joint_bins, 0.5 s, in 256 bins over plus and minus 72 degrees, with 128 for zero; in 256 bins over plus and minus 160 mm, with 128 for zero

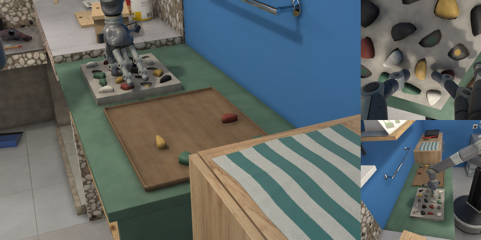R joints -30 67 -54 99 51 62 43, 610 -90 61, 0 0 -100, -40 -91 0, 45, tips 0 -35 176, 30 113 167, 0 33 178, -30 113 167. Torso joints 887. Base. Camera -622 -1006 628, 78 44 -45, 46 -88 -5

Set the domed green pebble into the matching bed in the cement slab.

139 122 125 133 125 130 114 73 128 129 128 128 134 123 128 127 128 128 133 123 128 128 128 128
